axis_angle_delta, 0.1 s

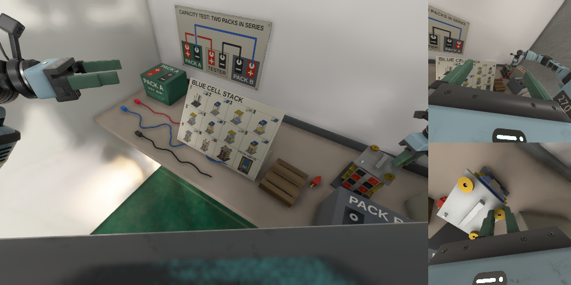R 412 -635 147, 2 0 -100, 7 -100 0, 22. L 455 192 455, 32 -94 -7, -92 -33 23, 110. Base. Camera 95 -3 635, 66 -2 -75, -4 -100 0

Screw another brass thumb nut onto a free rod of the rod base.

right position: 0.0 0.0 0.0; rotation: 0.15 0.00 -0.99 2.6; gripper: 2.0
left position: 0.0 0.0 0.0
base: 0.0 0.0 0.0
